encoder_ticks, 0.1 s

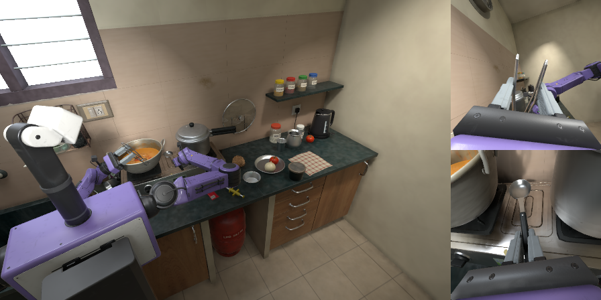R joints 134 101 35 111 54 41 9, 540 -467 173, 74 5 -67, 6 -100 0, 14. L joints 48 -2 129 75 -26 -48 79, 490 -224 392, -10 -91 39, -93 -6 -37, 49. Torso joints 815. Base. Camera -543 -139 974, 71 -45 -55, -56 -83 -5
3567,3196,2448,3314,2659,2514,2150,14,2594,2027,3520,2906,1751,1504,2949,49,815,0,0,2048

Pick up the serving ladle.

3528,3319,2549,3393,2638,2610,2048,0,2596,2027,3520,2905,1751,1501,2949,39,815,0,0,2048
